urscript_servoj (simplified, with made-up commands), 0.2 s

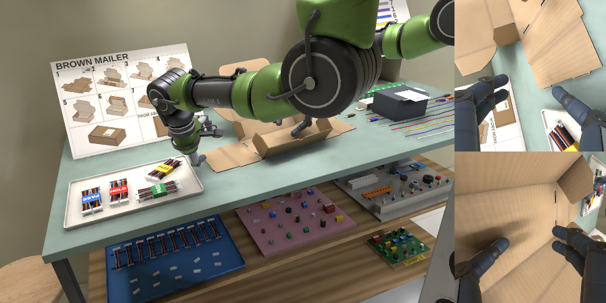R joints -20 12 69 3 -80 -73, 498 35 43, -2 69 -72, -3 72 69, 59, tips 0 -38 145, 12 38 146, -12 38 146. L joints 30 -8 92 13 -78 -66, 473 300 63, 67 -46 -58, -48 33 -81, 60, tips 0 39 145, 12 -38 146, -12 -38 146. Torso joints 760. Base. Camera -289 479 443, 84 -27 -47, -34 -94 -8
right: servoj([-0.3471, 0.2137, 1.1995, 0.0593, -1.3902, -1.2684])
right: rq_move(136)
right: set_thumb([0.000, -0.038, 0.145])
right: set_index([0.012, 0.038, 0.146])
right: set_middle([-0.012, 0.038, 0.146])
left: servoj([0.5149, -0.1405, 1.6032, 0.2280, -1.3622, -1.1544])
left: rq_move(134)
left: set_thumb([0.000, 0.039, 0.145])
left: set_index([0.012, -0.038, 0.146])
left: set_middle([-0.012, -0.038, 0.146])
set_torso([0.760])
set_base([0.000, 0.000, 0.0000])

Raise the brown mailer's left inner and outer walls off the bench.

right: servoj([-0.3418, 0.2160, 1.1650, 0.0683, -1.3587, -1.2789])
right: rq_move(73)
right: set_thumb([0.000, -0.069, 0.142])
right: set_middle([-0.012, 0.039, 0.146])
left: servoj([0.5124, -0.1454, 1.6073, 0.2226, -1.3507, -1.1293])
left: rq_move(132)
set_torso([0.759])
